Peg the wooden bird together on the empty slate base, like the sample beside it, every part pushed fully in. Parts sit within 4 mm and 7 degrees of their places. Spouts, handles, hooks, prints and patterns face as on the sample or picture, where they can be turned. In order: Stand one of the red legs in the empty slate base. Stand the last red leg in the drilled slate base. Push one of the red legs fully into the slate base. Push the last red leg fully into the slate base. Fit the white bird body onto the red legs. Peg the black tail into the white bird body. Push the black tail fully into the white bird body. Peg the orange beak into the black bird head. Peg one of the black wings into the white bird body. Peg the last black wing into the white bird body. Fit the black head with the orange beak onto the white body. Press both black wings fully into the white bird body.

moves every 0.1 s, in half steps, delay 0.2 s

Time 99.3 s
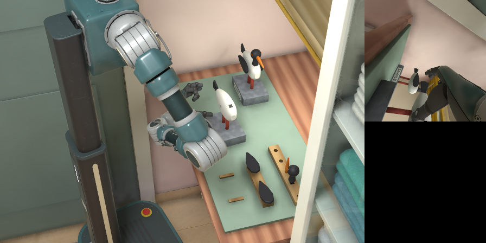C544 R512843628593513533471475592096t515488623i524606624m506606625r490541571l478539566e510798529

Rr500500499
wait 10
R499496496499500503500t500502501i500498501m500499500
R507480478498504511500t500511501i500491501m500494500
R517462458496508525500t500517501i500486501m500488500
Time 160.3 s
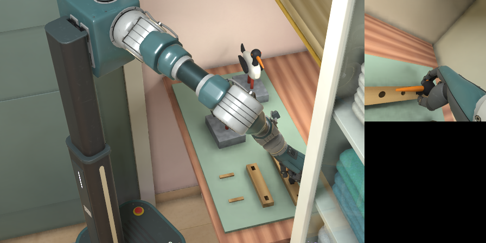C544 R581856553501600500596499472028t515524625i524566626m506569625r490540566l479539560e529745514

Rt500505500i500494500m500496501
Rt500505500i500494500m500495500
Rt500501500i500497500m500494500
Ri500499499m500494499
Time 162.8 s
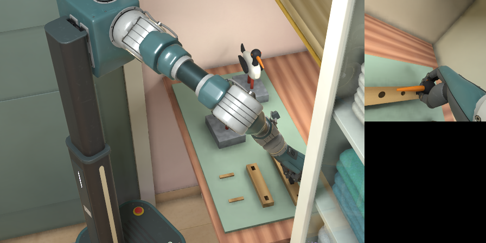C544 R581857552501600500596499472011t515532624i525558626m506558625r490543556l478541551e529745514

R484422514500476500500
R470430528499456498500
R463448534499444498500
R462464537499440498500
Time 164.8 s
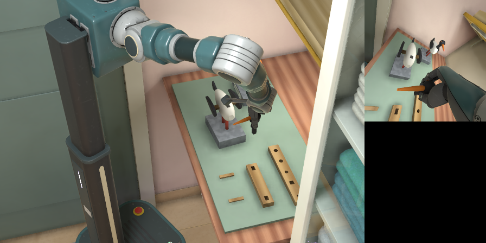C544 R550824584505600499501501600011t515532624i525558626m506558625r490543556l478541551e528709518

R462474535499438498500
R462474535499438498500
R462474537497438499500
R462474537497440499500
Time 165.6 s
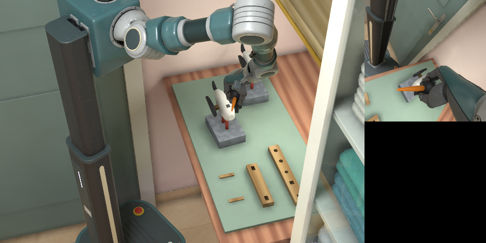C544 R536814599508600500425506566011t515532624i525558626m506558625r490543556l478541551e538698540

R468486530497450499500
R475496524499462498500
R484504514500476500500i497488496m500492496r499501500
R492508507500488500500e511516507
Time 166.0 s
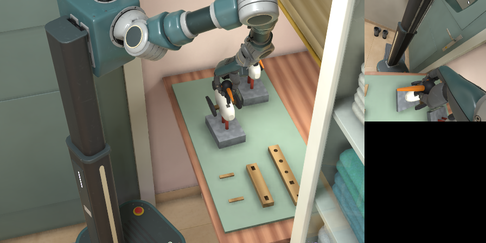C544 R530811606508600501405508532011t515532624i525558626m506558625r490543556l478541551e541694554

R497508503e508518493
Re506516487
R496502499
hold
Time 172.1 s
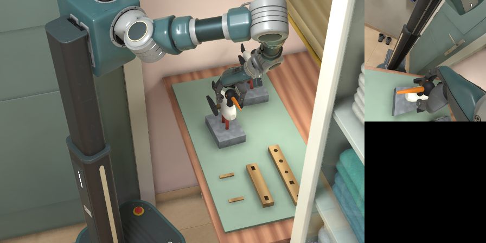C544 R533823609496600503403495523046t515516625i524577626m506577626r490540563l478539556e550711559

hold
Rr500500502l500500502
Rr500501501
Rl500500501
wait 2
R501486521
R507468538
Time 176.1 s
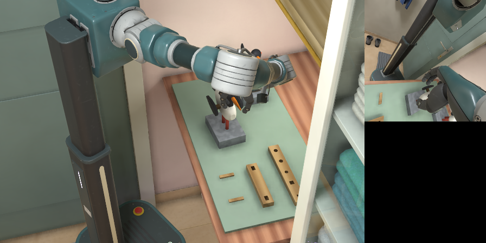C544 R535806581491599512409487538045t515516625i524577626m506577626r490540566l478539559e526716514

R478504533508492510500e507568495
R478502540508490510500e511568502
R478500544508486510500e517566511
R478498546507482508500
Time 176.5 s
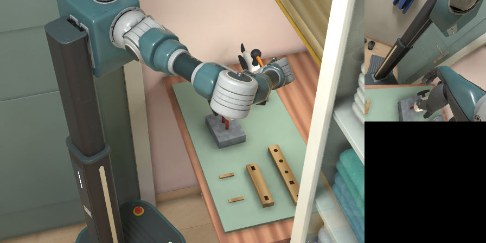C544 R531807587483597518409478534045t515516625i524577626m506577626r490540566l478539559e526729511

R479496548506480504500e527558527
R481494549505478502500e532544535
R484490550503476501500e537534544
R487486552501474497500e540530552
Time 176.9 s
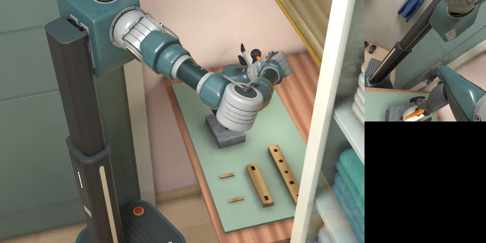C544 R527807596476595520407472522045t515516625i524577626m506577626r490540566l478539559e530743514

R487486547499474496500e538522552
R490482542497474492500e537514555
R493480539495474491500e537504557
R496480536493474487500e536496559
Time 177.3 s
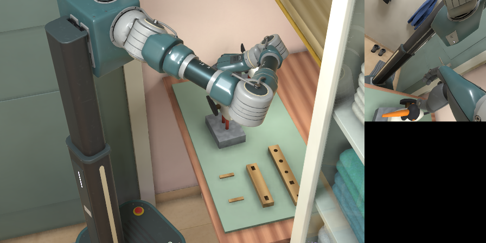C544 R524804606474595516404473505045t515516625i524577626m506577626r490540566l478539559e538749524

R499478532493474486500e535484556
R501478527492476484500e530482555
R504478524490480484500e526478550
R505478520490482484500e522472545
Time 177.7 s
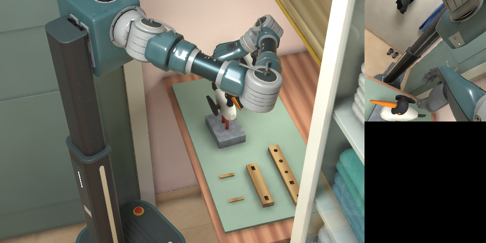C544 R525800612480598507403481488045t515516625i524577626m506577626r490540566l478539559e545749536

R506478517492484484500e519470540
R505478515492484484500e515474537
R507480513493486486500e513474536
R508482510491490486500e510478528
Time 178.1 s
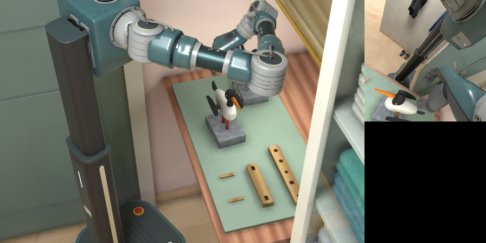C544 R527796616490600499403490477045t515516625i524577626m506577626r490540566l478539559e550743546

R507484508493492487500e507478521
R502486506494494489500e505482515
R501490504497494492500e504486511
R499494503e503492508
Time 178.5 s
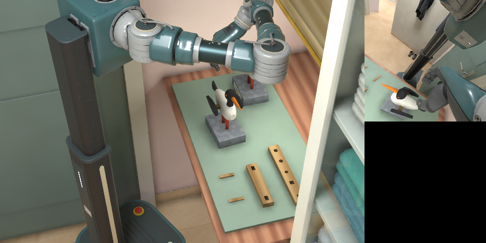C544 R529793618500600493405498470045t515516625i524577626m506577626r490540566l478539559e552739553

R499496503499498498500
hold
hold
hold
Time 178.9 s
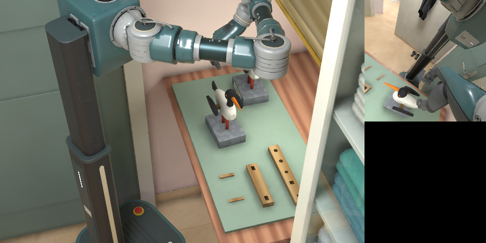C544 R530792618503600492405500468045t515516625i524577626m506577626r490540566l478539559e553736554

hold
hold
R496500499
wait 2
R496504499
R496524499t500495500i500505500m500506500
R496550499t500489500i500511500m500511500
R498574501t500485500i500515500m500515500
R498586501t500483500i500517500m500517500
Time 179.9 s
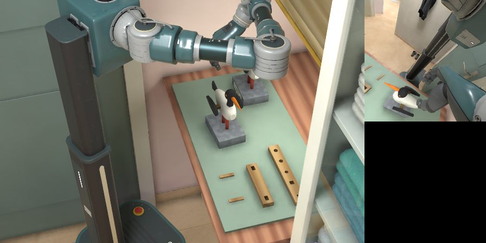C544 R529793618503600492405500468048t515515625i524578626m506578626r490540566l478539559e553737555

R496592501t500483499i499513500m500517500
R496588501t501487498i499509499m500513499
R496574501i500506498
R496558499
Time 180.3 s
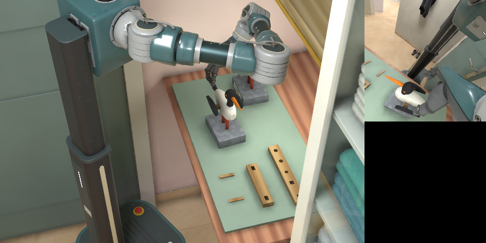C544 R530810618502600492405500468090t515495625i524599626m506599626r490540566l478539559e553744556

R496536499
R498520501
R498508501
R496504501
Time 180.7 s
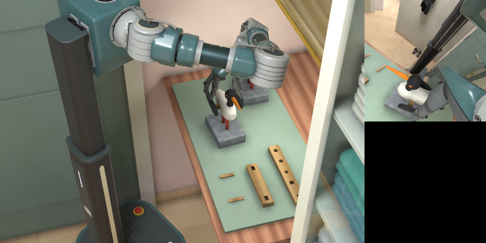C544 R530823618503600492405500468096t515488623i524601626m506606625r490540566l478539559e553749558

hold
hold
hold
R497506499
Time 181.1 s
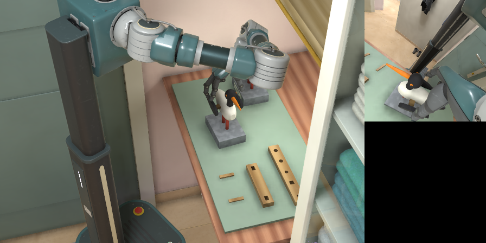C544 R529824618503600492405500468096t515488623i524601626m506606625r490540566l478539559e553750559

R499514496500498500500e501500502
R499522496e501502508
R499526498500498500500
R497530497
R497528497
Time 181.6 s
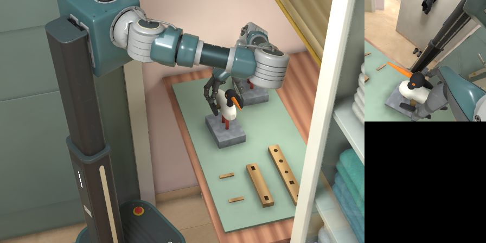C544 R530827618503600492406500467096t515488623i524601626m506606625r490540566l478539559e553750559

R497522497i500505498
R499518498i500502499m500496500
R499514498m500494500
R500510500t500506502i500497501m500497501
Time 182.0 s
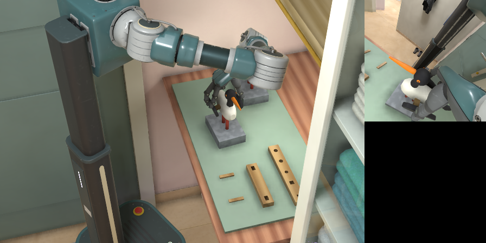C544 R530832617502600492406499467096t515487623i524604625m506606625r490540566l478539559e552752560

R500510500t500511503i500496501m500496501r500500499l501500499
Rr500500498l501500498
R498508501r500500498
R497508499r500500498
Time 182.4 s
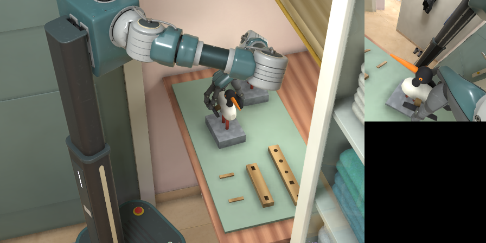C544 R530833617502600492406499467096t515485622i524604625m506606625r490540566l479539559e552753561

R497510499
hold
R499510498
R499510498
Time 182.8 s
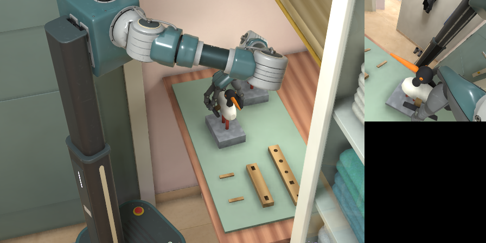C544 R530834617502600492406499467096t515485622i524604625m506607625r490540564l479539557e552753561

R497510499
R497510499
R497510499500502500500t501512504
R497510499
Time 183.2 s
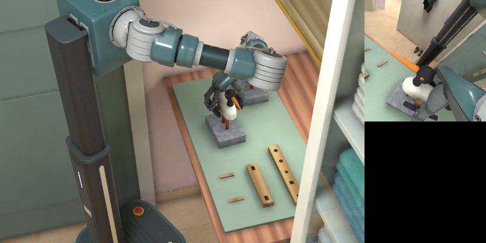C544 R530835617503600492406500466096t515485622i524604625m506606625r490540563l479539557e552753561

R497510499498502501500i499497501
R497512499498502501500m500496501
Ri499497501
R497514497
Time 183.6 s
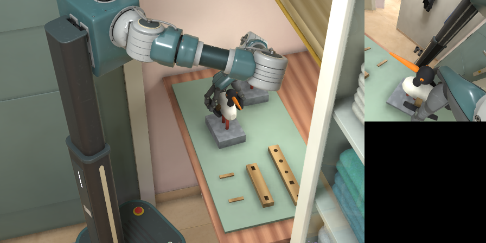C544 R530835617503600492406501467096t515483621i524604625m506606625r490540563l479539557e552753561

hold
R497516497498502501500t500512504i500495502m500495501
hold
R499516496
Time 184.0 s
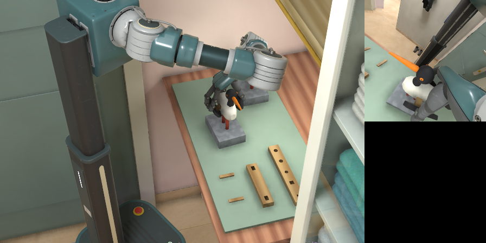C544 R530835617503600492405501468096t515483621i524605624m506606625r490540563l479539557e552753561

R499516496501502502500
R499516496
hold
hold
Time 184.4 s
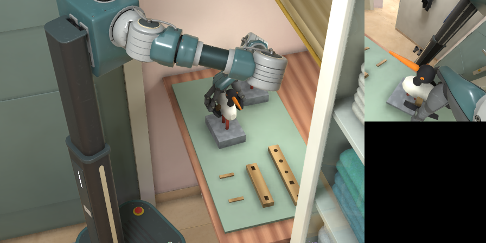C544 R530836617503600492405500469096t515483621i524607624m506607625r490540563l479539557e552754561

R497512497
R497508497
R497506497
R497504497
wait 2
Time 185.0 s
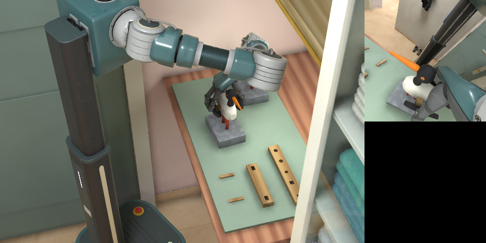C544 R530836617503600492405500469096t515483621i524607624m506608625r490540563l479539557e552754561

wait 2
R497504497
R497500497
R497496497
R498498494
R497504492
R496510495m501494501
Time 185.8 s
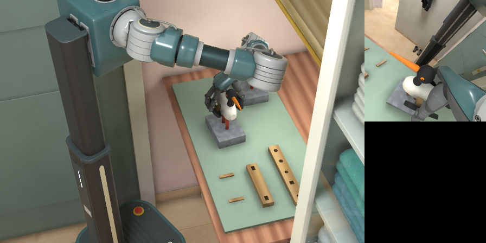C544 R530835617503600492405500469096t514484622i524606624m506607625r490540563l479539557e552753560

R494512502t502510503
R494508506
R494502506m500494501
R498500501t499509503
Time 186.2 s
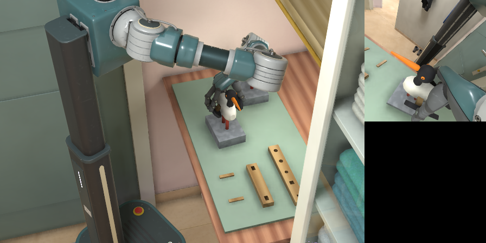C544 R530836617503600492405500469096t515485622i524605624m506607625r490540563l479539557e552754560

R499498496t498509503
R499506496
R497514497
R497512497
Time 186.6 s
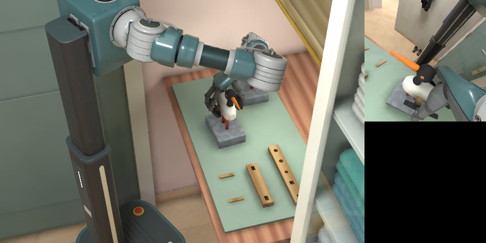C544 R530835617502600492405500469096t515485622i524605624m506606625r490540563l479539557e552754560

R497508497
Rm501495501
R497506499
hold
hold
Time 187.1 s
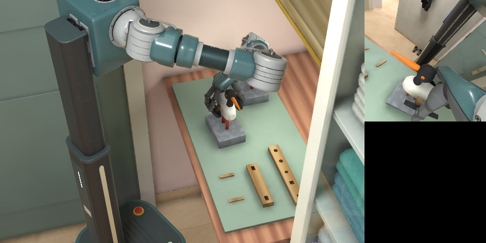C544 R530836617503600492405500469096t514484622i524605624m506606625r490540563l479539557e552754560

Rt500509503
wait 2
R497502497m500495501
R499498496
R500502494
R498506494t501509503
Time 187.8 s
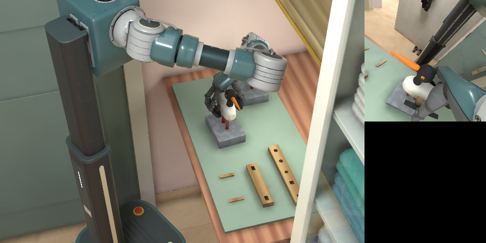C544 R530835617503600492405500469096t514485622i524605624m506606625r490540563l479539557e552754560

R497510497m501494501
R494512502t502508503
R494508506
R496502506
